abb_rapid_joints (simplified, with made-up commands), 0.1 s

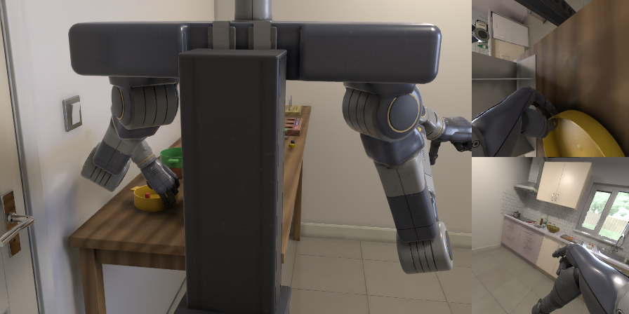R joints 54 25 -46 116 -26 -83 63, 503 -418 250, 53 -23 -82, 29 -86 43, 72, tips 15 -13 123, 15 106 124, 7 44 74, -10 40 66, -22 39 60. L joints 43 53 -42 42 66 -93 -159, 568 353 30, 54 -13 -83, 60 75 27, 0, tips 16 -39 124, 24 -54 126, 7 -52 124, -9 -40 59, -21 -40 54. Torso joints 690. Base. Camera -799 -148 596, 94 20 -28, 21 -98 0
T_ROB_R: MoveAbsJ [53.9,25.1,-46.2,116.2,-25.7,-82.9,63.3], v10, fine, tool0;
T_ROB_R: g_MoveTo 72.4;
T_ROB_R: Set_thumb [15.5,-12.6,122.7];
T_ROB_R: Set_index [15.4,106.0,123.6];
T_ROB_R: Set_middle [6.5,43.5,74.1];
T_ROB_R: Set_ring [-10.1,40.4,66.2];
T_ROB_R: Set_little [-21.5,38.9,59.7];
T_ROB_L: MoveAbsJ [43.3,53.4,-42.1,41.9,66.0,-93.0,-159.0], v10, fine, tool0;
T_ROB_L: g_MoveTo 0.0;
T_ROB_L: Set_thumb [15.7,-38.9,124.1];
T_ROB_L: Set_index [24.0,-53.8,125.9];
T_ROB_L: Set_middle [6.6,-51.6,124.4];
T_ROB_L: Set_ring [-9.5,-40.1,59.2];
T_ROB_L: Set_little [-21.2,-39.9,53.9];
Set_torso [690.3];
Set_base [0.0,0.0,0.0];

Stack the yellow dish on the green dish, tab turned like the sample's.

T_ROB_R: MoveAbsJ [53.9,25.0,-46.1,116.3,-25.6,-82.9,63.3], v10, fine, tool0;
T_ROB_R: Set_index [16.2,105.8,124.0];
T_ROB_R: Set_middle [6.4,43.5,73.6];
T_ROB_R: Set_ring [-10.5,40.5,65.7];
T_ROB_R: Set_little [-21.3,38.9,59.7];
T_ROB_L: MoveAbsJ [44.2,53.8,-41.4,45.7,66.0,-95.3,-155.4], v200, fine, tool0;
T_ROB_L: g_MoveTo 0.1;
T_ROB_L: Set_thumb [16.5,-50.7,120.1];
T_ROB_L: Set_index [22.3,-47.5,122.9];
T_ROB_L: Set_middle [6.0,-47.9,122.4];
T_ROB_L: Set_ring [-9.5,-40.6,57.5];
T_ROB_L: Set_little [-21.0,-40.4,52.9];
